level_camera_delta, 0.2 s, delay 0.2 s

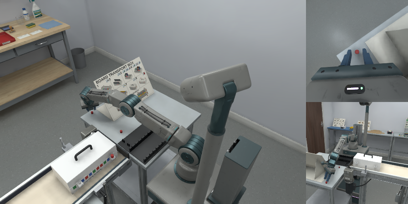R -433 1051 1164, -14 91 40, 95 0 32, 34. Base. Camera 1090, 0 65 76, 100 1 0

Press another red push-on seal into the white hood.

R499526500 B500500500
